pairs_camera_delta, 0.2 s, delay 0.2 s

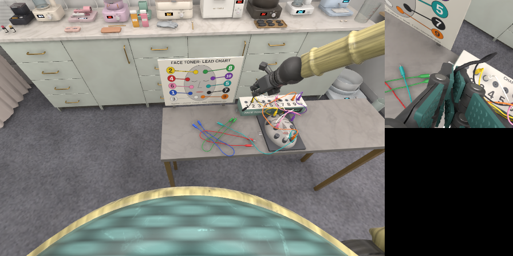R 288 -171 831, -20 9 98, 94 -27 22, 3. Base. Camera 810, 0 -60 -80

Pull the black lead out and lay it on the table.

position x=+24 y=-16 z=-1 rotation rx=-2.9 ry=+11.3 rz=+13.3 grip=-3 | base forward=+0 left=+0 turn_left=+0.0
